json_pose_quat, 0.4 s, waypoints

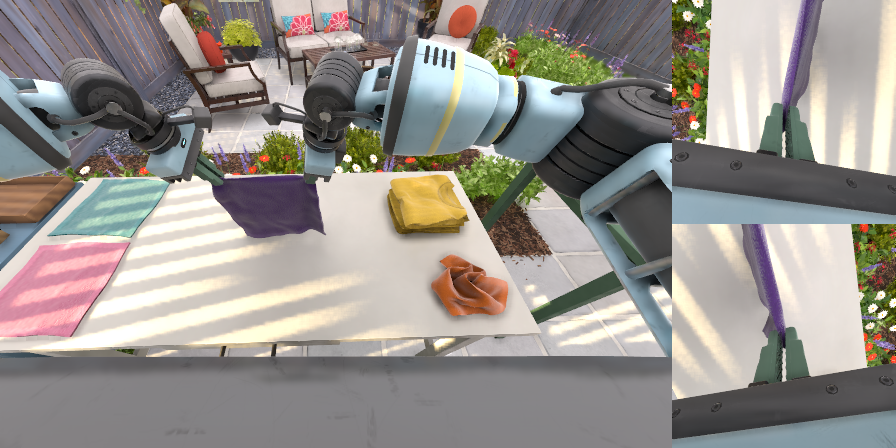R 550 53 1040, 30 25 -92, 95 0 31, 6. L 549 259 1036, 30 -24 -92, -95 2 -31, 6. Base. Head 0 52. Camera 163 0 1361, 62 0 -78, 0 -100 0
{"right": {"position": [0.550, 0.053, 1.040], "rotation": [0.024, 0.678, 0.707, 0.198], "gripper": 0.006}, "left": {"position": [0.549, 0.259, 1.036], "rotation": [0.024, -0.673, 0.714, -0.194], "gripper": 0.006}, "base": [0.000, 0.000, 0.000], "head": [-0.001, 0.899]}

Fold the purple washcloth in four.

{"right": {"position": [0.520, 0.063, 0.990], "rotation": [0.036, 0.675, 0.707, 0.209], "gripper": 0.005}, "left": {"position": [0.519, 0.269, 0.986], "rotation": [0.037, -0.669, 0.714, -0.205], "gripper": 0.004}, "head": [0.001, 0.898]}
